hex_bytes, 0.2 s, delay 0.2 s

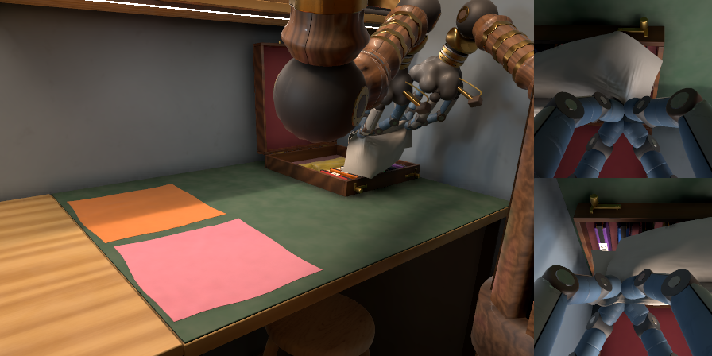R 371 158 1097, -28 86 42, -94 -33 5, 9, tips 0 -16 176, 12 -1 175, -1 13 175, -11 1 174. L 228 161 985, -17 85 50, -22 46 -86, 6, tips 0 15 176, 12 0 175, 0 -11 174, -13 -1 175. Base. Camera 324, 1 28 96, 100 -3 0

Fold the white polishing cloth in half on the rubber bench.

80C80E801800800800FFF8008008008008008008008008008008008007F380B7FC800800800FFF800800800800800800800800800800800800800800800
